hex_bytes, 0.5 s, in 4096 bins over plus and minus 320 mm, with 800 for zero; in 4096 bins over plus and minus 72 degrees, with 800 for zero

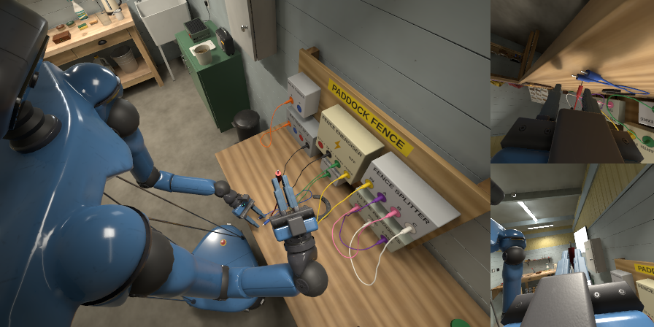R 12 460 247, -22 -50 84, 97 1 26, 11. L -84 976 336, 67 57 -47, 57 0 82, 42. Base. Camera 1024, -13 83 55, 99 15 0

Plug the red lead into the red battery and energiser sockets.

800800800800800800FEB79086C8EB7B68388698D6800800800
